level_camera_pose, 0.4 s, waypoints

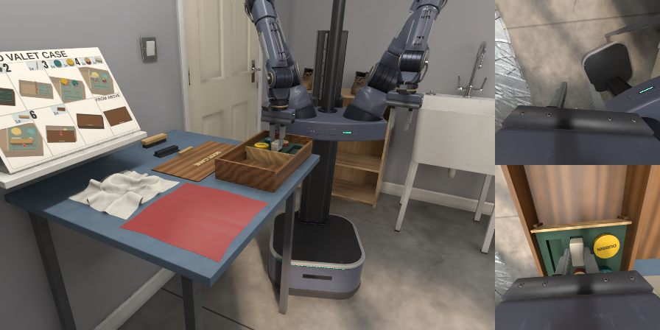R 110 374 1108, 0 100 0, -89 0 46, 24. L 556 320 1140, 0 100 0, -79 0 61, 39. Base. Camera 451, 0 39 92, 100 -1 0
R528593527500600500411500546024 L639580535500600500421500561039 B500500500

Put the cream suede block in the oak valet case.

R528596527500600500411500546000
